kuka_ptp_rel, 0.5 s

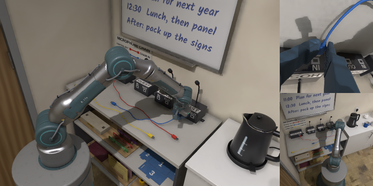R joints 31 42 88 38 47 -60, 645 -242 810, 36 31 -88, -10 95 30, 14. Torso joints 40. Base. Camera -264 -744 1663, 62 53 -57, 67 -74 3

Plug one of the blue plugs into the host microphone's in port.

PTP_REL {A1 -0.29, A2 3.99, A3 -7.17, A4 0.59, A5 5.32, A6 1.67}
GRIP(0.4)
